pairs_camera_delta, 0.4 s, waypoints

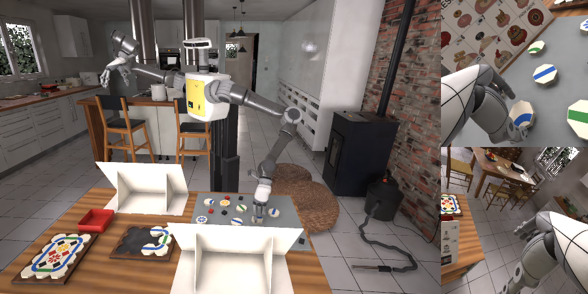R -573 -344 1299, -1 93 37, -80 22 -56, 104, tips 9 -10 133, 25 112 135, 7 113 135, -11 113 131. L 175 324 1123, -1 93 36, 32 -33 89, 36, tips 13 -14 134, 16 -87 135, 7 -47 80, -11 -44 71. Base. Camera 1609, 1 -93 -37

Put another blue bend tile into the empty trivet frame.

R: position x=+0 y=+1 z=-1 rotation rx=+0.1 ry=+0.0 rz=+0.0 | L: position x=-1 y=+16 z=+5 rotation rx=+0.1 ry=-0.2 rz=+0.1 grip=+1 thumb thumb_x=+0 thumb_y=+0 thumb_z=+0 middle middle_x=+0 middle_y=+1 middle_z=+0 ring ring_x=+0 ring_y=+0 ring_z=+0 | base forward=+0 left=+0 turn_left=+0.0
